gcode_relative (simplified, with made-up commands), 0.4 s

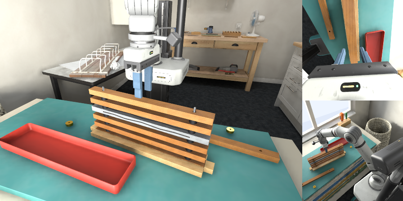R 622 195 232, 0 0 -100, 99 -12 0, 46. Base. Camera 1041 370 429, -84 -30 -45, -34 94 1

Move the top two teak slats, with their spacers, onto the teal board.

G91 G1 X0.5 Y-0.4 Z-30.9
